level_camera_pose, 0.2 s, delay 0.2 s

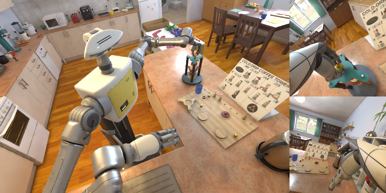R -1 511 259, 44 77 46, 85 -52 5, 104, tips 9 -10 133, 25 112 135, 7 113 135, -11 113 131. L 370 639 1099, 0 100 0, -88 0 -48, 22, tips 16 -32 134, 25 -70 135, 7 -71 135, -11 -46 60. Base. Camera 927, -9 71 70, 99 13 0
R500628315544577546585448505104t500500500i500500500m500500500r500500500 L592660525500600500412500452022t500500500i500500500m500500500r500500500 B500500500

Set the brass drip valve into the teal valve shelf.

L592664525500600499412500452007t498482494i498510497m499511496r500501500
